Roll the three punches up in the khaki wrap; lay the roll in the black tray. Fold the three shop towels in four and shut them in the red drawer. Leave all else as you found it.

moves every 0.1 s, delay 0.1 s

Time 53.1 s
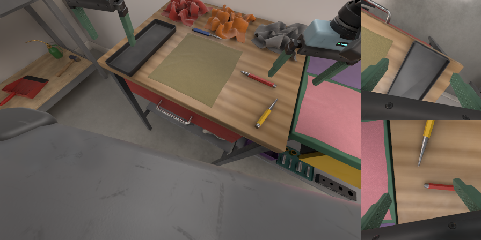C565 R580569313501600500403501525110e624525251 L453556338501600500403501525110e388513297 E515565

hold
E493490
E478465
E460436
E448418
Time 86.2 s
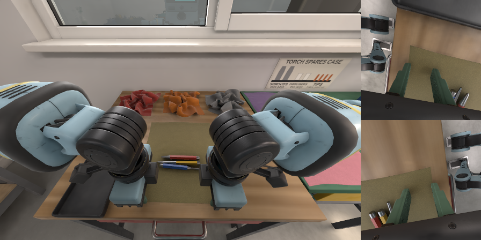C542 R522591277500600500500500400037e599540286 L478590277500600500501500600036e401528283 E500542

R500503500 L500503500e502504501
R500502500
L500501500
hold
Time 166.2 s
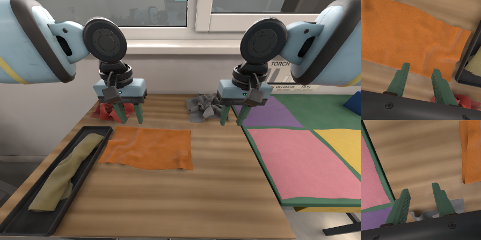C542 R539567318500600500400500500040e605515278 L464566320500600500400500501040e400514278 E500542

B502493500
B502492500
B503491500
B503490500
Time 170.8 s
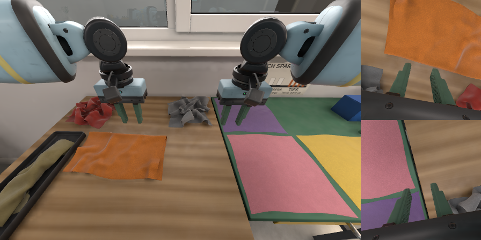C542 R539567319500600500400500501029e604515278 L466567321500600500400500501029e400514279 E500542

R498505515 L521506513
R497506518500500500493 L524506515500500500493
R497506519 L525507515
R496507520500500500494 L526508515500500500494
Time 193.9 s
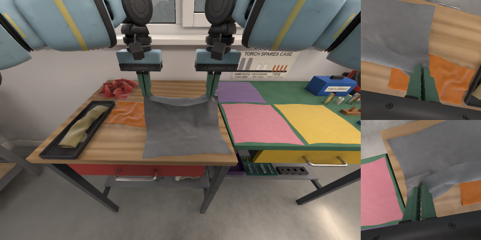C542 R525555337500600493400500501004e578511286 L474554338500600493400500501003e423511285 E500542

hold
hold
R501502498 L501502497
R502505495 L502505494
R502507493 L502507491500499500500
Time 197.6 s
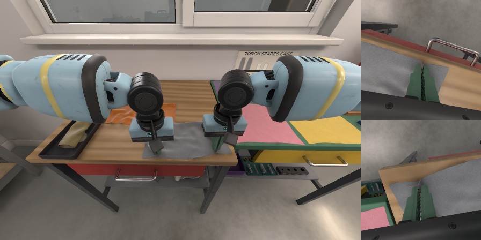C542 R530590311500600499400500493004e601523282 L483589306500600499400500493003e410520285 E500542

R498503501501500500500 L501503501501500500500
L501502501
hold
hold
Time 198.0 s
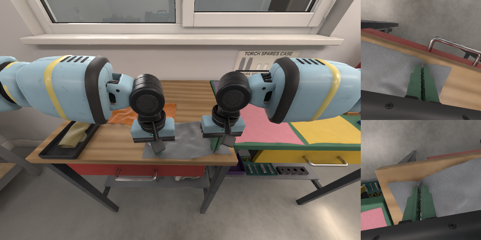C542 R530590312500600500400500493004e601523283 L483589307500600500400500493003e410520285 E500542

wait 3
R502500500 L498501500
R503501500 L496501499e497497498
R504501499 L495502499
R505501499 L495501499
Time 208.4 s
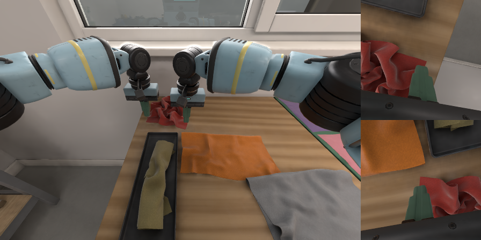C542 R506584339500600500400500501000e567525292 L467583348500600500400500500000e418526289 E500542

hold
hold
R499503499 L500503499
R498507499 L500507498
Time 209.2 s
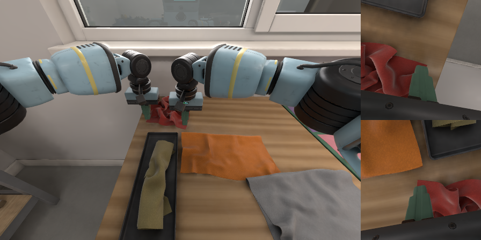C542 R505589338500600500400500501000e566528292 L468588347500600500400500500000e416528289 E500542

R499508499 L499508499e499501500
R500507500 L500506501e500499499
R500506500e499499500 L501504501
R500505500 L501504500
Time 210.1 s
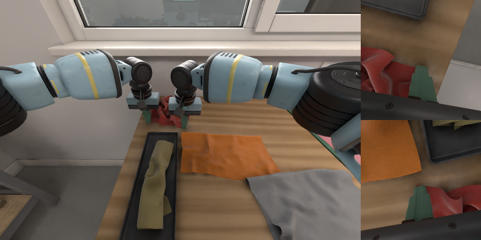C542 R505592338500600501400500500000e567528293 L468591347500600500400500500000e416528289 E500542

R512502501 L500502497
R514502501 L500502497
R516502501 L499502496
R517502501 L499502495
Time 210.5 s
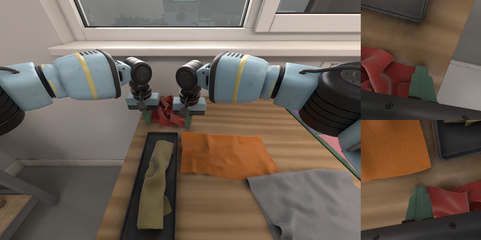C542 R509592339499600501400499500000e572528292 L468591346500600500400500500000e415528289 E500542

R518502501 L499502495
R519502502 L499502495
R519502502 L500502495
R520502501 L500502495
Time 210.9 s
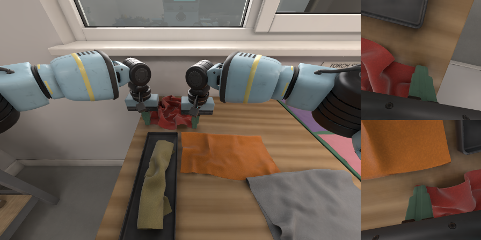C542 R517592339499600501400499500000e578529291 L467591344500600500400500500000e413527288 E500542

R520502501e514497497 L499502495
R520502501 L499502495
R520502501 L499502495
R519502501 L500502496
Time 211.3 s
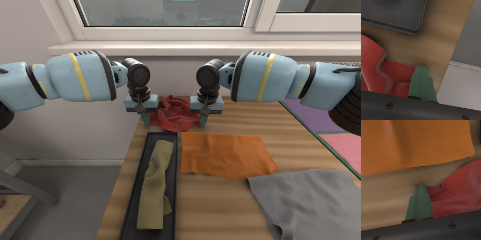C542 R525592339499600501400499500000e585527290 L467590342500600500400500500000e412527287 E500542

R517502502 L500502496
R516502501 L499502496
R514502501 L499502496
R513502501 L499502496
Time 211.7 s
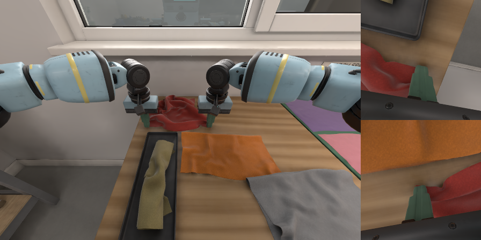C542 R532592340500600501400500500000e590528288 L467591340500600500400500500000e411527287 E500542

R511502500
R509502500 L499502498
hold
hold
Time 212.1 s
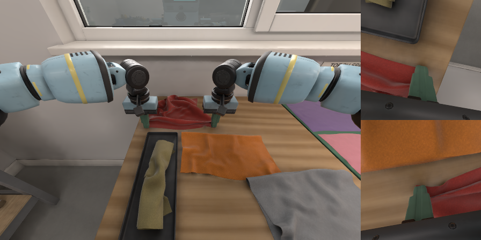C542 R535592340499600501400499500000e592528287 L467591339500600500400500500000e410527287 E500542

hold
hold
R501498500499500500510 L500498500500500500510
R500494500499500500515 L500494500500500500515
R496492500500499500500 L502492500
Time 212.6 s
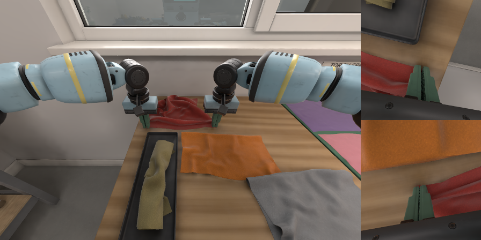C542 R535590340500600500400500500015e592528287 L467589339500600500400500500015e410526286 E500542

R493493499500497499516 L505493500500500500515
R490495498500496500500 L508496501
R488496498500495500511e493496501 L510497502500500500511
R489497498500495500500e493495501 L510497502
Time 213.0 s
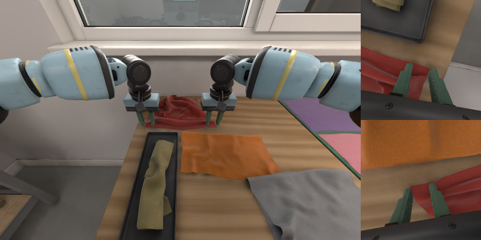C542 R531589339500600500400500494040e589527288 L471587339500600500400500500039e413526287 E500542

R492497499500497500500 L508498501
R496499500500499500500 L504500500
hold
hold
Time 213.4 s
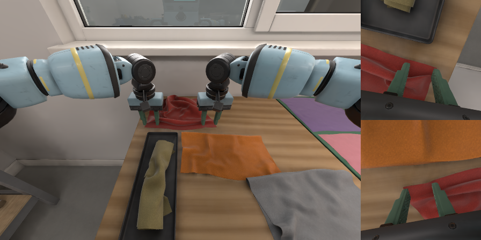C542 R529588339500600500400500492040e587526288 L472587339500600500400500500039e414525288 E500542

hold
R501503500500499500500 L500502500500503500500
R502505501500498500500 L500504500500506500500
R502506501500498500500 L500506500500507500500
R502506501500498500500 L500506500500506500500e500501500
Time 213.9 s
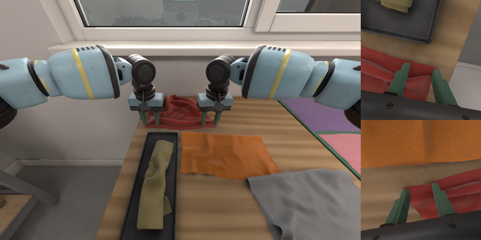C542 R530589339500600500401500490040e588527289 L472588339500600500400500506039e414526288 E500542

R502507501 L500506500e501498500
R501506501 L500506500e502500501
R500506500 L500505499e500504501
R500503500 L500503500e499502500
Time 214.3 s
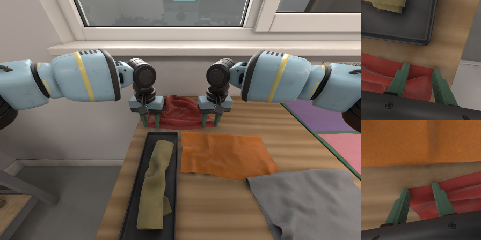C542 R530592340500600500401500489040e588528289 L472591339500600500401500510039e414527288 E500542

hold
hold
R500502500
hold
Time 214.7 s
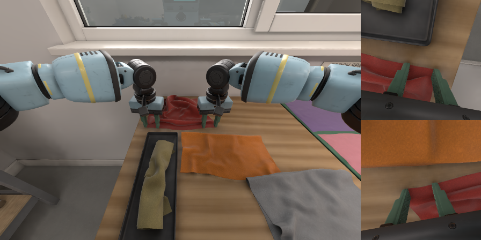C542 R530592340500600500401500489040e588528289 L472590339500600501400500510039e415526288 E500542

R500502500500500500492 L500503500499500500493
R499502500 L501503500
R498502500500500500496 L502503499499500500494
R497502499 L503503499
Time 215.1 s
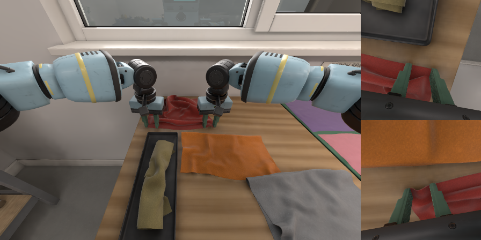C542 R530592340500600501401500489029e588528289 L473590339500600500400500510028e415526288 E500542

R497502499500500500494 L503503500500500500495
R497502500 L503503500
R497502500499500500495 L503503499500500500494
L503503499
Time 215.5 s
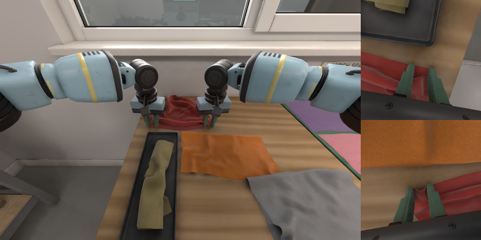C542 R529592340500600500401500489018e587528289 L474590339499600501400499510018e416526289 E500542

R498502499500500500495 L503503500499500499495
R497502499 L503503500
R497502500500500500496 L503503500499501500496
R497502500 L503503499
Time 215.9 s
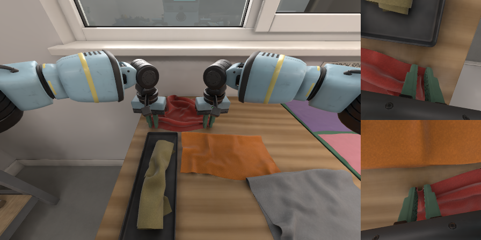C542 R528592339500600501401500489011e586528289 L475590339500600500401500510009e417527289 E500542

R498502500499500501494 L503503499500500500497
R498502500499500501494 L503503499
R497502500500500500495 L503503500
R497502500500500500495 L503503500
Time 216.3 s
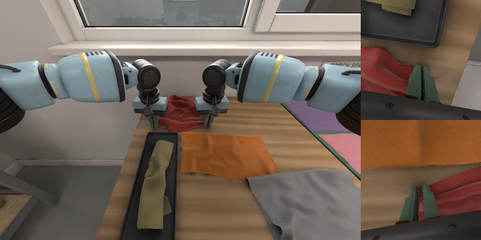C542 R527592339500600500401500489010e586528290 L476590339500600501400500510003e417527289 E500542

R497502499500500500495 L503503500
hold
R499502500 L501503499
hold
hold
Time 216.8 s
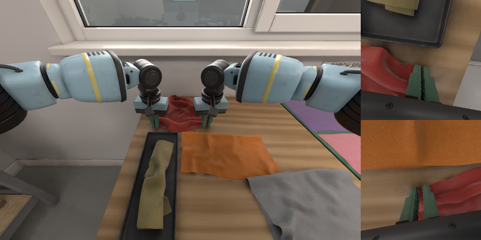C542 R526592339500600500401500489010e585528290 L476590339500600501400500510003e418527289 E500542

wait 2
R500498500500501500500 L500499500
R500493500 L499495500499499500500
R501488501500502500500 L498489501499499500495
R501486501 L497485501500499500500
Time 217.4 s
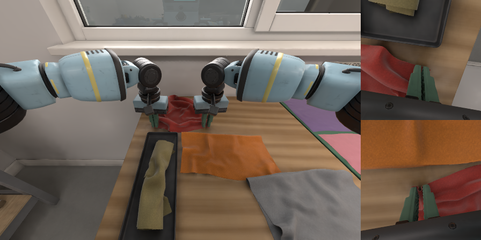C542 R527589339500600500400500490010e585527289 L476588339500600500400500509002e418526289 E500542

R501485500500502500500 L497484501500498500500
R501484500500502500500e499490498 L497485501
R502485501500502500500e499490498 L497486501500499500500
R501487501500502500500e498492499 L497487501500499500500
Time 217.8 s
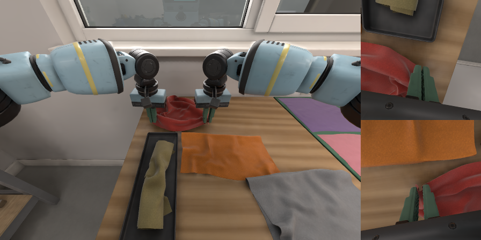C542 R527583340500600501400500494010e585524289 L474582340500600500400500507002e417523288 E500542

R501491500 L497491501500499500500
R500491500500501500500 L498491501
R500495500 L500495500500499500500
R500498500
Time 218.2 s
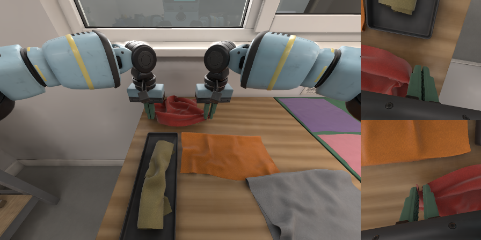C542 R527580340500600500400500495010e585522288 L474579340500600500400500505002e417522288 E500542

hold
hold
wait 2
R500503500 L497503499500499500500
R500507499 L495506497500498500500
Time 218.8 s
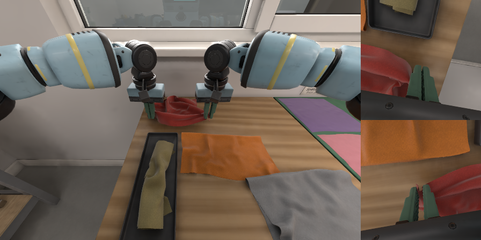C542 R527580340500600500400500495010e585522288 L473579340500600500400500505002e416522288 E500542

R499509498 L493509496500497500500
R499509498 L493509496500497500500
R500509498 L493509497
R500509499 L494509498500499500500
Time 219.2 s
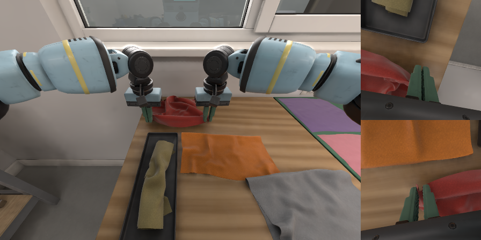C542 R527584339500600500400500495010e586524289 L470583338500600500400500501002e413523287 E500542

R499508500 L496508500500499500500
R499507501 L498507503
R500507502 L498507505
R500507502 L498507506
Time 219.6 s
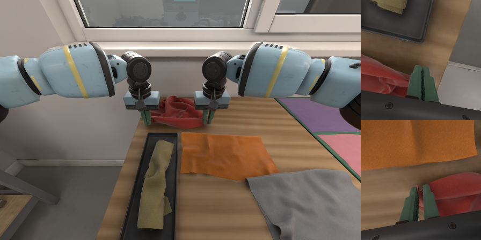C542 R527588339500600500400500495010e585526289 L469587340500600500400500500002e412525287 E500542

R499506503 L499506508
R499506503 L499506509
R500506503 L499505509e505500501
R500505502 L499505508
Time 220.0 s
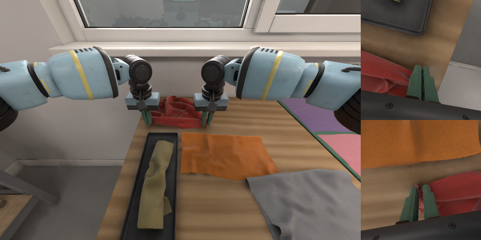C542 R527590340500600500400500495010e585528290 L469589343500600500400500500002e414527288 E500542

R500503502 L499503506
R499502502 L499503505
hold
R500501500
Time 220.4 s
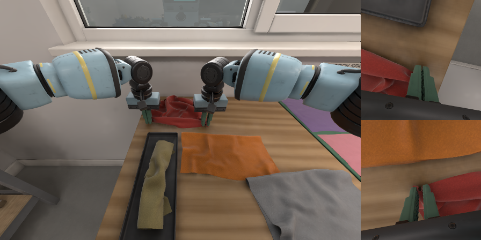C542 R526591341500600500400500495010e584528290 L468590345500600500400500500002e416527289 E500542

hold
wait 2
L500500500500500500510
L500500500500500500507
hold
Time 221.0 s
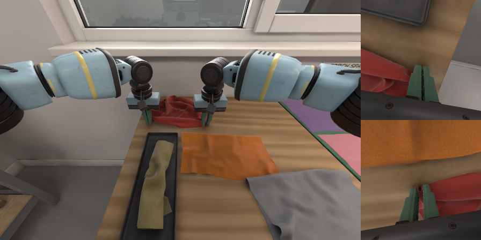C542 R526591341500600500400500495010e584529290 L468590345500600500400500500009e416527289 E500542

hold
L500499500500500500510
hold
L500499500500500500514
